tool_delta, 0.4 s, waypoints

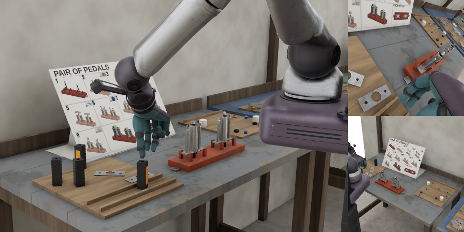R -64 353 1088, 1 100 1, 31 -1 95, 37, tips 15 21 125, 23 72 125, 6 73 125, -10 40 66, -21 39 59. Base. Camera 1261, 0 24 97, 100 -1 0

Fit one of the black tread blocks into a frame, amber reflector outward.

R504485505501499503501t500500500i500500500m500500501r500500500l501500499 B500500500
